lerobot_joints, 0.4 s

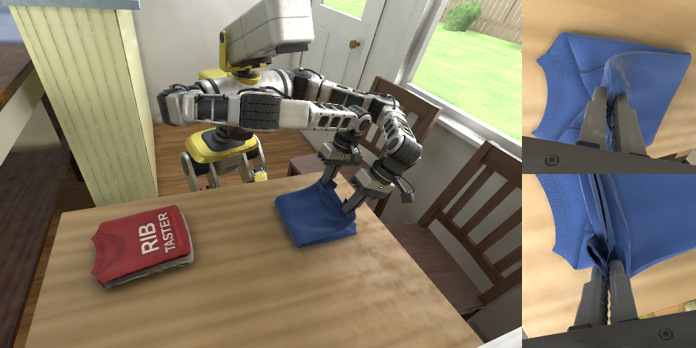R joints 110 -16 -105 74 -66 87 -81, 362 120 864, -1 -17 -98, -25 -95 17, 5. L joints 86 36 -81 85 108 -83 -145, 478 92 862, -14 -40 -90, -21 -88 42, 7. Torso joints 282. Base. Camera 748 -438 1395, -61 47 -64, 55 83 9
{"right_j1.pos": 109.6, "right_j2.pos": -15.6, "right_j3.pos": -104.7, "right_j4.pos": 73.7, "right_j5.pos": -66.0, "right_j6.pos": 87.2, "right_j7.pos": -81.4, "right_grip.pos": 4, "left_j1.pos": 86.0, "left_j2.pos": 35.5, "left_j3.pos": -81.2, "left_j4.pos": 84.9, "left_j5.pos": 107.9, "left_j6.pos": -83.3, "left_j7.pos": -145.0, "left_grip.pos": 6, "t1.pos": 282.4, "forward.pos": 0.0, "left.pos": 0.0, "turn_left.pos": 0.0}

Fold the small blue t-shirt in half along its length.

{"right_j1.pos": 106.4, "right_j2.pos": -17.8, "right_j3.pos": -106.9, "right_j4.pos": 71.6, "right_j5.pos": -68.2, "right_j6.pos": 84.4, "right_j7.pos": -81.2, "right_grip.pos": 6, "left_j1.pos": 81.8, "left_j2.pos": 37.5, "left_j3.pos": -80.7, "left_j4.pos": 83.8, "left_j5.pos": 107.7, "left_j6.pos": -81.0, "left_j7.pos": -149.3, "left_grip.pos": 6, "t1.pos": 282.5, "forward.pos": 0.0, "left.pos": 0.0, "turn_left.pos": 0.0}
